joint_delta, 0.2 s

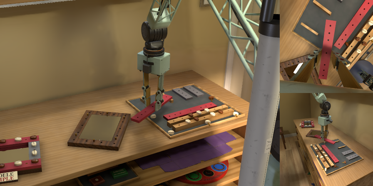R joints 6 51 93 -1 35 58, 871 -85 865, 1 -1 -100, -89 -45 0, 41. Torso joints 159. Camera -496 745 1681, 79 -44 -43, -48 -88 1

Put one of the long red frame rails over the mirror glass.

R468494515513494446492
